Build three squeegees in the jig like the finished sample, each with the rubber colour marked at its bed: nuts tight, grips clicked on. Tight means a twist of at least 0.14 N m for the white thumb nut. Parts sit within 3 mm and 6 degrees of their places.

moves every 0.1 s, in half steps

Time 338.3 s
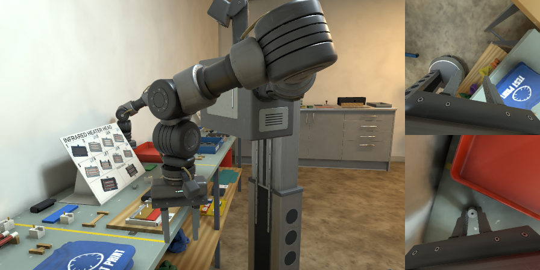C511 R387615639500600500590500544021e441515634 L491585383500600500401500486048e539490357

R517396497
R540394490
R578424484
R611464475
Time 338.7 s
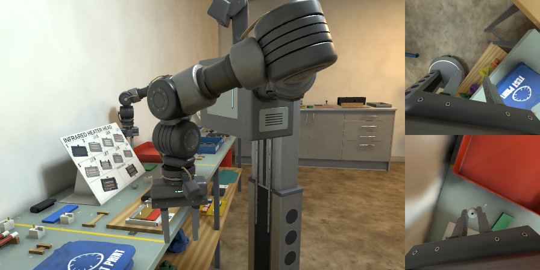C511 R395596638499600501590500544021e452505643 L491585383500600500401500486048e539490357

R630492464498494499500e597466552
R623500450498484499500e585476540
R593500420496462498500e546490520
R558500395497442496500
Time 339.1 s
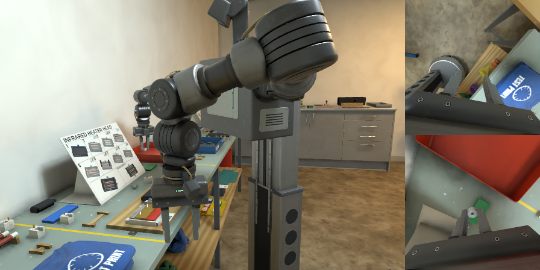C511 R418594627499600500584501555021e468500651 L491584383500600500401500486048e539490357

R532502380499430497500
R524502374498422499500
R523502376498422499500
R522500378500424500500
